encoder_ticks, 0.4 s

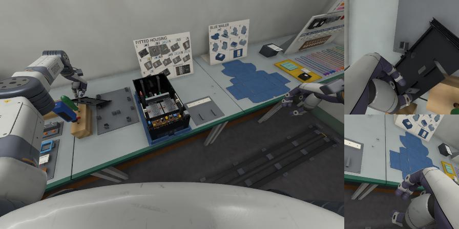R joints 93 106 -79 132 79 -69 33, 392 -432 275, 0 0 -100, 100 -9 0, 26, tips 15 26 124, 24 67 125, 7 67 125, -10 40 66, -21 39 59. L joints 83 36 -98 18 93 -72 -38, 632 563 103, -48 35 -81, -80 20 56, 7, tips 15 -31 125, 15 -63 126, 6 -43 75, -10 -40 67, -22 -39 60. Torso joints 675. Base. Head 0 54. Camera 124 -1 611, 58 0 -81, 0 -100 0
3101,3253,1149,3545,2942,1261,2427,26,15,26,124,24,67,125,7,67,125,-10,40,66,-21,39,59,2989,2463,935,2256,3103,1225,1614,7,15,-31,125,15,-63,126,6,-43,75,-10,-40,67,-22,-39,60,675,0,0,2048,2049,2667

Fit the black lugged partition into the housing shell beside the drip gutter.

3101,3254,1148,3545,2942,1262,2426,27,15,26,124,24,68,125,7,67,125,-10,40,66,-21,39,59,2973,2524,932,2370,3087,1253,1671,8,15,-31,125,15,-63,126,6,-43,74,-10,-41,66,-21,-39,60,675,0,0,2048,2048,2666
